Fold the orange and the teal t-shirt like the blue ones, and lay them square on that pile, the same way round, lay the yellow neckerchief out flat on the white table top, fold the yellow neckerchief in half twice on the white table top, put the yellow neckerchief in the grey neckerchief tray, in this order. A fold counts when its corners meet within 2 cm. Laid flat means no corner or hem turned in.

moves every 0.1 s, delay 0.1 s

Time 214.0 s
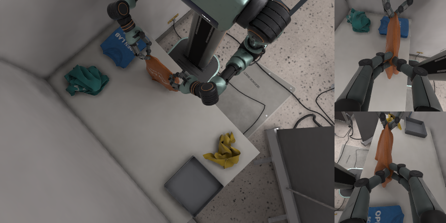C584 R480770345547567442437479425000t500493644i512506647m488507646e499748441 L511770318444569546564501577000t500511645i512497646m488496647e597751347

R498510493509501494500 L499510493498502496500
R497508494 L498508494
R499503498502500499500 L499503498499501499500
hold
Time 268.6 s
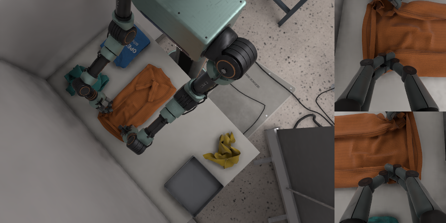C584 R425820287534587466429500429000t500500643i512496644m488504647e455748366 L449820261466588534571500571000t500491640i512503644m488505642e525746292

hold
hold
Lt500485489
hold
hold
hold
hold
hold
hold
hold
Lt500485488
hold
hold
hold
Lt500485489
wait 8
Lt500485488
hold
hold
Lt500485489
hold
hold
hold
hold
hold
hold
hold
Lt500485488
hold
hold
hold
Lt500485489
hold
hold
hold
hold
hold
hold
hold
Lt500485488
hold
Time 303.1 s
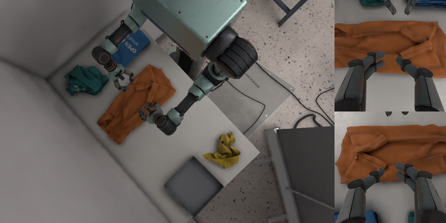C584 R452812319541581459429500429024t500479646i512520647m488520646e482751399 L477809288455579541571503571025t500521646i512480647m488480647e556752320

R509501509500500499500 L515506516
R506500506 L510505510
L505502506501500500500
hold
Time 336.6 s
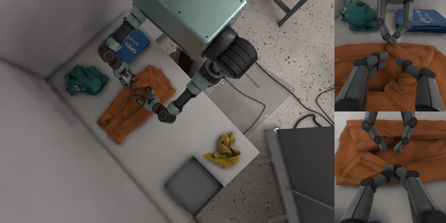C584 R456820322542579455429497429000t500504643i512497644m488507648e484751404 L467820310437551559570504571025t500524642i512483648m488481648e553752322

L511487492496500495500t500501501i500496499m500495500
L512490491496500495500t500498501m500499499
L512492490495500494500t500497501i500501499
L512493489495500493500t500497501m500501499
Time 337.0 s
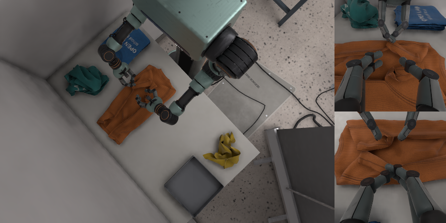C584 R456820322542579455429497429000t500504643i512497644m488507648e484751404 L471816306441558556571503571035t500528644i512475648m488475648e557751325

L513494489495500493500i500501500m500501500
L513496489495500494500t500498501i500501500m500501500
L511497490496500494500
L509498492497500495500
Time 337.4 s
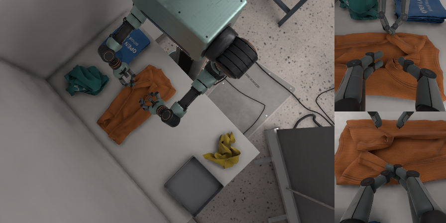C584 R456820322542579455429497429000t500504643i512497644m488507648e484751404 L476814301447567552571501571032t500525645i512476647m488476647e560751326

L506499495i500501499
L504499497499500498500t500499500m500501499
hold
Lt500499501i500501500
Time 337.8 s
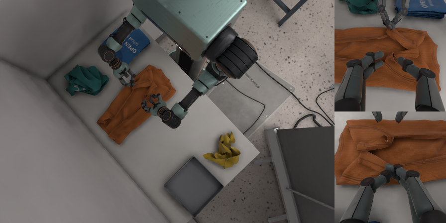C584 R456820322542579455429497429000t500504643i512497644m488507648e484751404 L479814299450571550571500571030t500524645i512477647m488477647e561751325

hold
hold
L500501501500500501500
L499504503t500496499i500503500m500503500
L498508505500500502500t500499500i500501500m500501500
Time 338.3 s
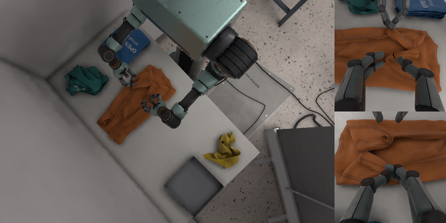C584 R456820322542579455429497429000t500504643i512497644m488507648e484751404 L478814299450570550571500571028t500523646i512478647m488478646e560751325

L496511507500500503500
L496513507501500503500
L496514507501500503500
L496514506500500503500
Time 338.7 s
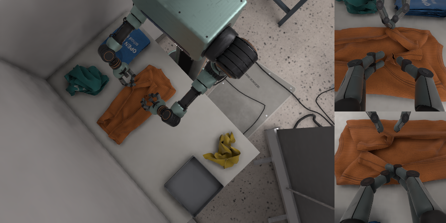C584 R456820323542579455429497429000t500504643i512497644m488507648e484751404 L477819302447568551571502571026t500522646i512479647m488479646e559751325

L496513507500500503500
L497509506
L498505504501500502500
L499502502
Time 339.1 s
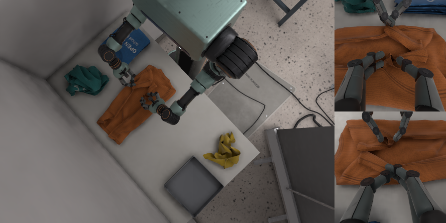C584 R456820322542579455429497429000t500504643i512497644m488507648e484751404 L475824304445566551571504571026t500522646i512479647m488479646e558751325

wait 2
L501499500
hold
Lt500495500i500504500m500504500
Li500505500
Lt500494500i500505500m500505500
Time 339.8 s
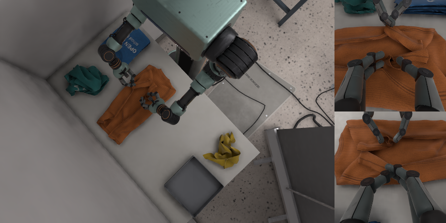C584 R456820322542579455429497429000t500504643i512497644m488507648e484751404 L475824304444565551571504571025t500522646i512480647m488479646e558751325

Lt500495500i500505500m500505500
Lt500495500i500505500m500505500
Lt500495500i500505500m500505500
Lt500495500i500505500m500505500
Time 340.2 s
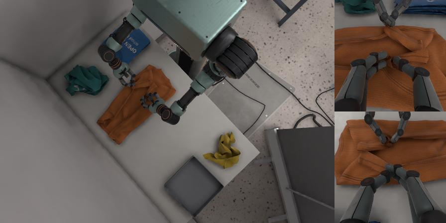C584 R456820322542579455429497429000t500504643i512497644m488507648e484751404 L475824304444565551571504571012t500515646i512486647m488485647e558751325

Lt500495500i500505500m500505500
Lt500495500i500505500m500505500
Lt500495500i500505500m500505500
Lt500495500i500506500m500505500
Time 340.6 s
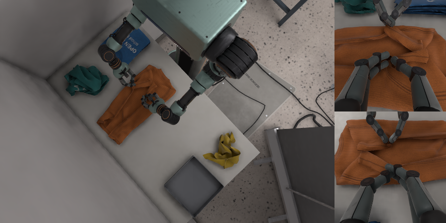C584 R456820322542579455429497429000t500504643i512497644m488507648e484751404 L475824304444565551571504571001t500509646i512491647m488490647e558751325

Lt500495500i500506500m500505500
Lt500495500i500506500m500506500
Lm500506499
Lt500492496i500506497m500507497
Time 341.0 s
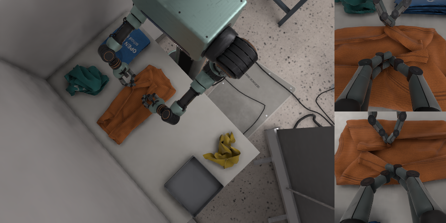C584 R456820322542579455429497429000t500504643i512497644m488507648e484751404 L475824304444565551571504571000t500505647i512496648m488493648e558751325

Lt500481489i500515492m500516492
Lt500471482i500523487m500523487
Lt500470480i500524486m500525486
hold
Lt500478484m500519488
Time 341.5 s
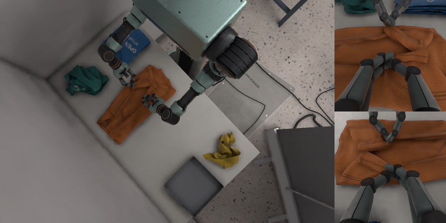C584 R456820322542579455429497429000t500504643i512497644m488507648e484751404 L475824304444565551571504571000t500497643i512501646m488500645e558751325

Lm500515491
Lt500482486i500516490
Li500517490
Lt500483488
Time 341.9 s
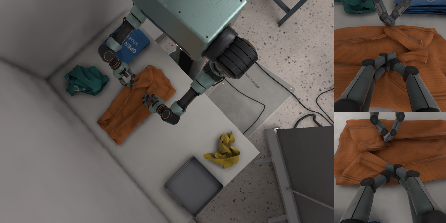C584 R456820322542579455429497429000t500504643i512497644m488507648e484751404 L475824304444565551571504571000t500493641i512505644m488504643e558751325

hold
hold
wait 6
L499498501t500484487
L498497502501500501500
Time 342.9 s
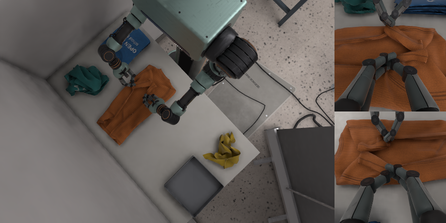C584 R456820322542579455429497429000t500504643i512497644m488507648e484751404 L475824304444565551571504571000t500492641i512505644m488504644e558751325

L495495503503500503500t500484488
L492494504505500505500
L489496505506501505500
L489499505506501505500
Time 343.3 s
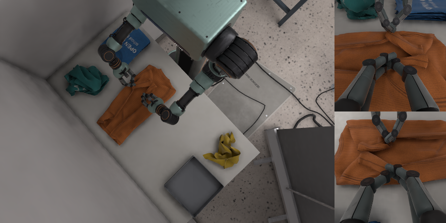C584 R456820322542579455429497429000t500504643i512497644m488507648e484751404 L472822306442560555570504571000t500492641i512506644m488504643e557752324

L489501506505500504500
L490503506504500504500
L492503505503500503500
L495502503
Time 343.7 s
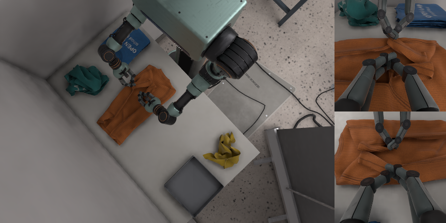C584 R456820322542579455429497429000t500504643i512497644m488507648e484751404 L467823308439553559571503571000t500492641i512505644m488504644e553752321

hold
hold
hold
hold
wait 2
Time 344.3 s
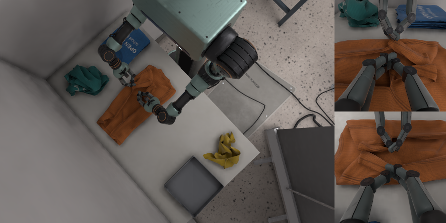C584 R456820322542579455429497429000t500504643i512497644m488507648e484751404 L466824308438552559571503571000t500492641i512506644m488504643e552752320

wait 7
L501500500500500501500
hold
hold
hold
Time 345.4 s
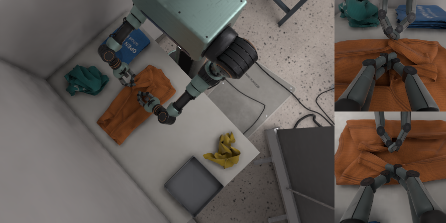C584 R456820322542579455429497429000t500504643i512497644m488507648e484751404 L466824308438551559571504571000t500492641i512506644m488504643e552752320

hold
hold
hold
hold
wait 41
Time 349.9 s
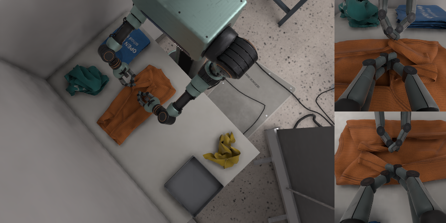C584 R456820322542579455429497429000t500504643i512497644m488507648e484751404 L466824308438551559571504571000t500492641i512506644m488504643e552752320

hold
hold
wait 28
L501498500t500485491
L501496499499500499500t500488491i500510493m500510493
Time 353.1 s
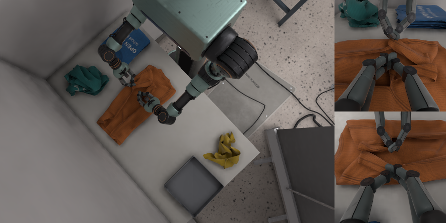C584 R456820322542579455429497429000t500504643i512497644m488507648e484751404 L466824308438551559571504571000t500492641i512506644m488504643e552752320

L502492497t500503498i500494499m500495499
L503489495498500498500t500521503i500481502m500481502
L505487492497500497500t500526506i500477503m500479503
L506485489496500496500t500525507m500480504
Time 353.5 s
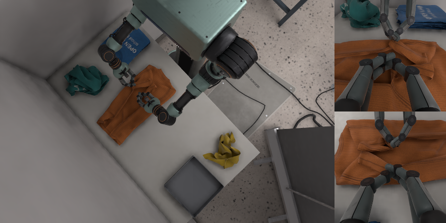C584 R456820322542579455429497429000t500504643i512497644m488507648e484751404 L467821306439554558571504571000t500495638i512502642m488501641e553752321

L507488485495500496500t500521507
L507492483493499497500t500522507i500481506m500482506
L506498481491499498500t500510501i500491502m500492502
L506502482489499499500t500506500
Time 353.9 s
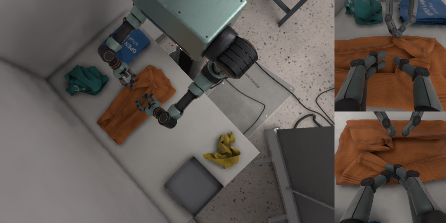C584 R456820322542579455429497429000t500504643i512497644m488507648e484751404 L470817300442562552570506571017t500517646i512483647m488482646e556752322

L506505482488499499500t500502500i500499500
L506506483488499499500
L504510487488499500500
L502513492489499500500
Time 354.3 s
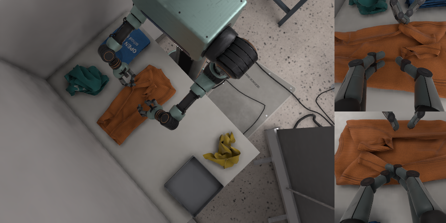C584 R456820322542579455429497429000t500504643i512497644m488507648e484751404 L472819292442570541570517570022t500520645i512481647m488481647e558752322

L501513498493499500500
L500512500
L500509501
L500505501
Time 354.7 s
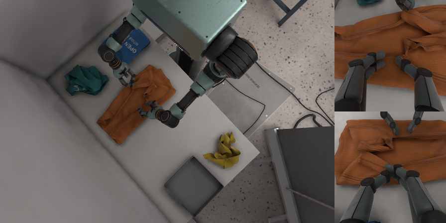C584 R456820323542579455429497429000t500504643i512497644m488507648e484751404 L472825291442573535569523569022t500520645i512481647m488480647e558752323

L500502501
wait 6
L500500501
hold
hold
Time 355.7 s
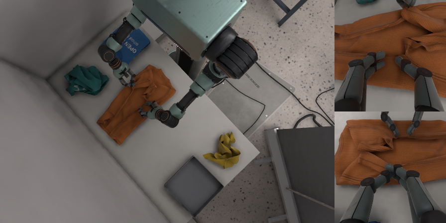C584 R456820322542579455429497429000t500504643i512497644m488507648e484751404 L472826291442573535569522569022t500520645i512481647m488480647e557752323

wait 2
Lt500495500i500506500m500505500
hold
Lt500495500m500505500
Lt500495500i500506500m500506500
Lt500495500i500506500m500506500
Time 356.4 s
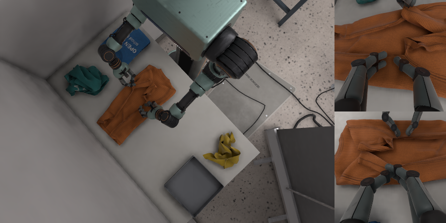C584 R456820322542579455429497429000t500504643i512497644m488507648e484751404 L472826291442573535569522569013t500515645i512486647m488484647e557752323

L500500501t500495500i500506500m500506500
Lt500495500i500506500m500506500
Lt500495500i500506500m500506500
Lt500495500i500506499m500507499
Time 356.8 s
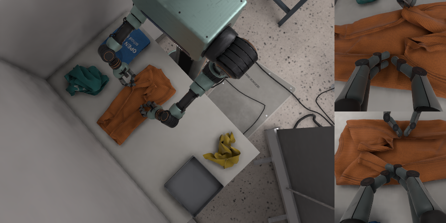C584 R456820322542579455429497429000t500504643i512497644m488507648e484751404 L471826291442573534569523569002t500510646i512492647m488490647e557752323

Lt500495500i500506500m500507499
Lt500495500i500505500m500508499
Lt500498500i500501500m500503499
Lt500487494i500510495m500512495
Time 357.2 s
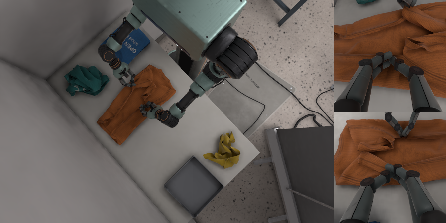C584 R456820322542579455429497429000t500504643i512497644m488507648e484751404 L471826291441573534569523569000t500506646i512497648m488494648e557752323

Lt500477486i500519489m500520489
Lt500470480i500525486m500526486
Lt500474482i500524486m500522487
hold
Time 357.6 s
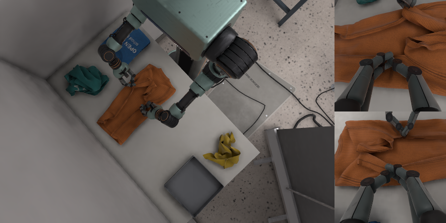C584 R456820322542579455429497429000t500504643i512497644m488507648e484751404 L471826291441573534569523569000t500500644i512499646m488499646e557752323

Lm500520488
hold
Li500520488
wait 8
L501499501502500499500
L500497502503500498500
L497494503507500497500
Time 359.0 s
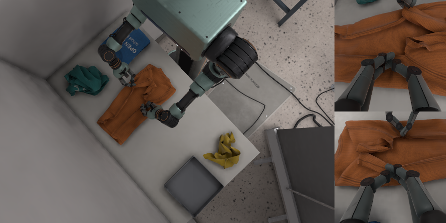C584 R456820322542579455429497429000t500504643i512497644m488507648e484751404 L471826291442573535569522569000t500499643i512502645m488499645e557752322

L495491504510501497500t500478485
L494491504512501496500m500517490
L494493505512501496500
L493496506511500497500
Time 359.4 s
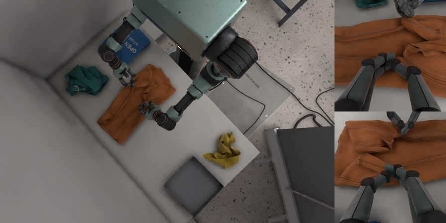C584 R456820322542579455429497429000t500504643i512497644m488507648e484751404 L470823293446571545570510570000t500498643i512502645m488502644e554752319

L493499507508500500500t500479485
L494502509506500502500
L494504509504500503500
L496504506502500502500
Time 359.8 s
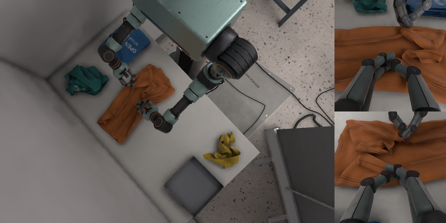C584 R456820322542579455429497429000t500504643i512497644m488507648e484751404 L467823296446565553571500571000t500498643i512502645m488503644e550753315

L498502503501500502500
L499501502
hold
hold
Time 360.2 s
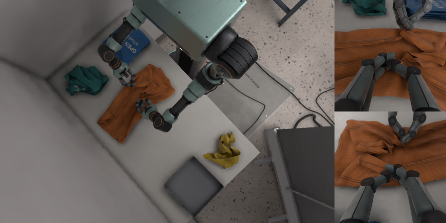C584 R456820322542579455429497429000t500504643i512497644m488507648e484751404 L465824297445563555571500571000t500498642i512502645m488503644e549753315

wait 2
L501500500t500483488i500515491m500512493
L501501500t500499497i500500497m500498499
L501502500t500517502i500486500m500481502
L501502501t500523503i500480501
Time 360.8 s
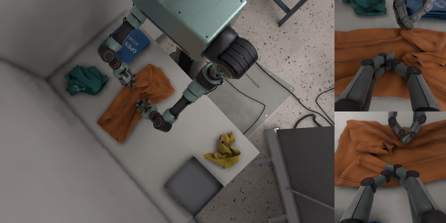C584 R456820322542579455429497429000t500504643i512497644m488507648e484751404 L465825297445563555571500571000t500499642i512501645m488502644e549753315

Lt500522504i500479503m500482503
Lm500480505
Lm500489502
Lt500503500i500497500
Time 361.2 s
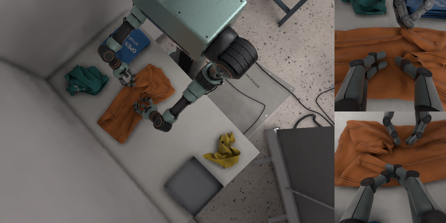C584 R456820322542579455429497429000t500504643i512497644m488507648e484751404 L465825297445563555571500571021t500520645i512481647m488483646e549753314

hold
Lt500501500
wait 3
L501498500
L501495500
R501498500499500500500 L502491499
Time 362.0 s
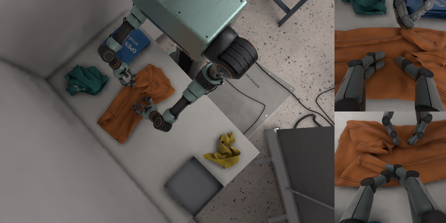C584 R456820322542579455429497429000t500504643i512497644m488507648e484751404 L465825297445563555571500571026t500522645i512479646m488479646e549753315

R502497499499500499500 L503488498
R503496498498500499500 L506484495499500499500
R504496496498500498500 L509482494
R505497495497500497500 L512482494498500498500
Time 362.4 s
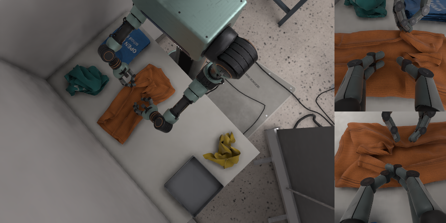C584 R456819322543578453429496429000t500504643i512497644m488507648e484750404 L466821296445563554571500571026t500522645i512479646m488479646e551753316

R506498494497500496500 L515484495497500497500
R506498494496500497500 L517486497496500496500
R507498493496500497500 L519487498496501496500
R508499493496499496500 L520488499497501497500
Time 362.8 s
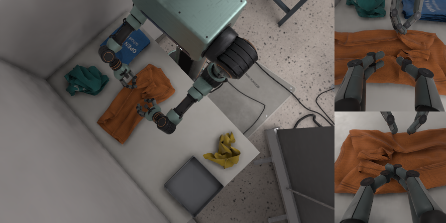C584 R458818319546573450429496429000t500504643i512497644m488507648e484751403 L472814294448568552570500571026t500522645i512479646m488479646e556752318

R509499491496499496500 L521490499497500497500
R509499490496500497500 L522491500497500497500
R509499489496500496500 L521493502497500497500
R509499489496500496500 L521495505497500497500
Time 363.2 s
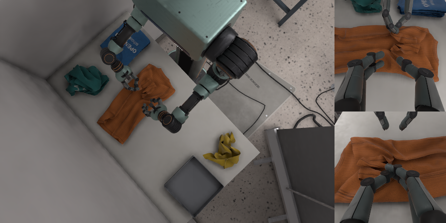C584 R462818315550568447430496429000t500504643i512497644m488507648e484751401 L481810293451573548571500571026t500522645i512479646m488479646e563752321

R510500489495500495500 L521496508497500497500
R510502489495500495500 L521498510497500497500
R509503489495500496500 L521499512498500498500
R508504489496500496500 L520500513498500498500
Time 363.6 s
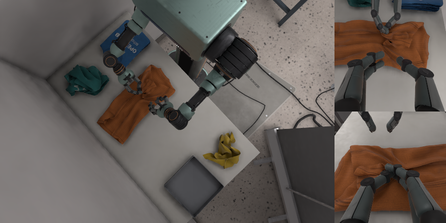C584 R466818311555561443429497429000t500504643i512497644m488507648e484751398 L489809296454577545571500571026t500522645i512479646m488479646e570750326

R509505490496500496500 L520499513498500498500
R508505490496500496500 L519499513498500498500
R507505491496500497500 L518499513498500498500
R506505492497499497500 L515500512
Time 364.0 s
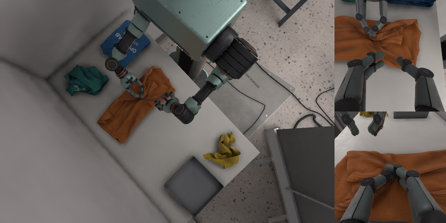C584 R469820306558555439429496429000t500504643i512497644m488507648e483752394 L497808301457579543570500571026t500522645i512479646m488479646e576746332

R505504494498499498500 L512499510499500499500
R503502496498500499500 L508500507
R502501498499500499500 L505500505
R501501500
